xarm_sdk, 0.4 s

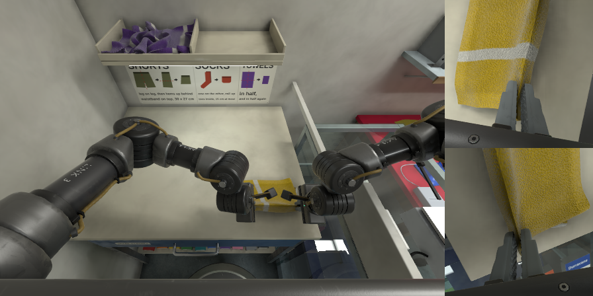R 368 -265 201, 29 -1 -96, 96 -1 29, 8. L 371 -103 203, 26 -35 -90, -96 2 -29, 7. Base. Head 0 52. Camera 126 0 831, 62 0 -78, 0 -100 0
right.set_servo_cartesian([368.0, -264.8, 200.8, 163.1, 0.2, 89.2])
right.set_gripper_position(58)
left.set_servo_cartesian([371.4, -102.9, 203.2, -162.2, -19.4, -97.0])
left.set_gripper_position(57)
base.move(0.0, 0.0, 0.0)
head.move(0.0, 51.6)

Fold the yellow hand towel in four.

right.set_servo_cartesian([338.2, -264.7, 183.6, 168.7, 0.2, 89.2])
right.set_gripper_position(36)
left.set_servo_cartesian([341.9, -102.4, 185.2, -167.6, -19.8, -95.1])
left.set_gripper_position(36)
head.move(0.0, 51.5)
